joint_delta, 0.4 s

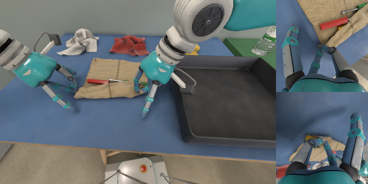R joints 55 40 -78 112 59 -58 4, 354 -54 27, 6 40 -91, 16 90 41, 0, tips 0 -2 123, 86 0 116, 0 10 127, -87 0 116. L joints 52 55 -76 111 -110 50 -14, 392 159 26, 8 -41 -91, 17 -89 41, 0, tips 0 5 125, 76 0 122, 0 -4 127, -75 0 122. Torso joints 490. Base. Head -9 52. Camera 151 -11 277, 61 -9 -79, -15 -99 0

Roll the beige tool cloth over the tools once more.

R506508506521504489511500t500511493i497500502m500474484r505500503 Lt500482489i501500500m500529482r500500500 B500500500
